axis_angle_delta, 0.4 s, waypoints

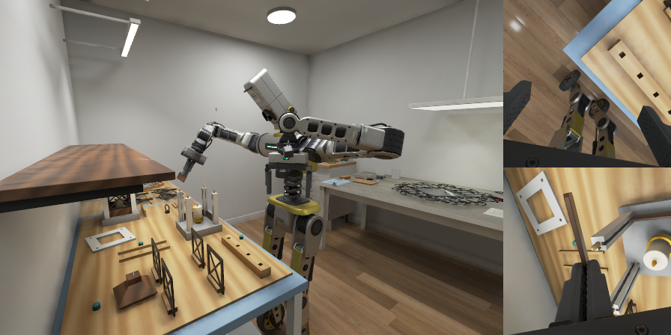R 476 -211 277, 52 0 -85, -85 0 -52, 3. L 327 351 292, 0 0 -100, 56 -83 0, 110. Base. Camera 790 860 486, -54 -83 -17, -84 55 -1

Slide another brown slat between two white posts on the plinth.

right position: 0.6 7.6 -1.3; rotation: 0.03 -1.00 0.02 8.3; gripper: 0.0
left position: 0.0 0.0 -0.1; rotation: -0.87 0.48 -0.05 0.1
base: 0.0 0.0 0.0
